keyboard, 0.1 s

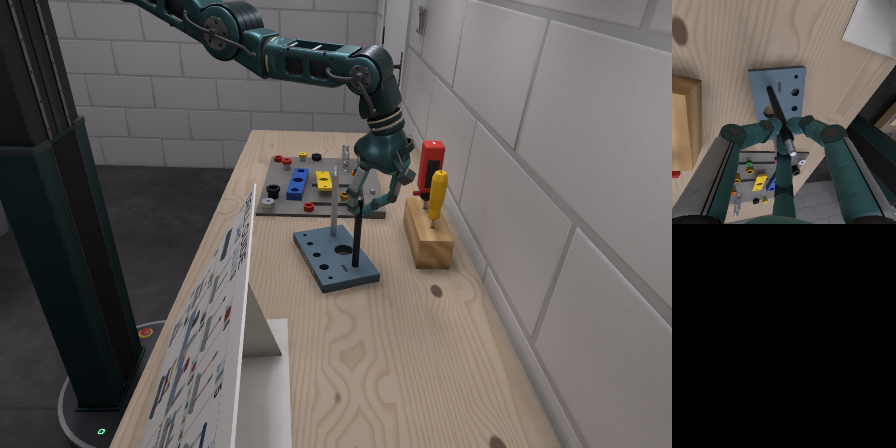R 60 389 735, -28 96 6, -94 -28 18, 8, tips 0 -12 153, 11 6 153, -11 6 152. Base. Camera 547, 2 51 86, 100 -4 0

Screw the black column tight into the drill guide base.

> q1 x8 thumb 0 -6 3 index 7 5 4 middle -7 4 4
